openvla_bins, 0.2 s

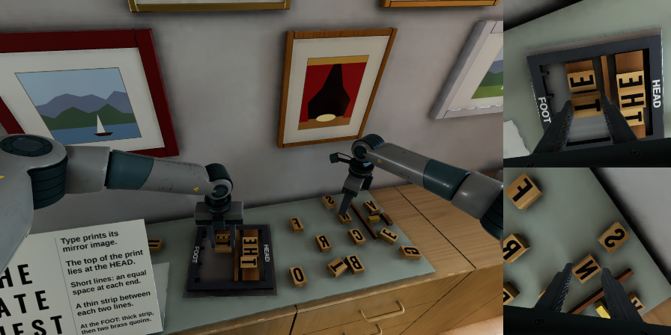R 337 142 852, -1 77 64, 57 -52 64, 51. L -89 237 739, 0 78 62, 100 -1 2, 49. Base. Camera 716, 0 -78 -62

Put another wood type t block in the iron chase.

159 123 135 128 159 154 101 128 128 128 128 128 128 81 128 128 128
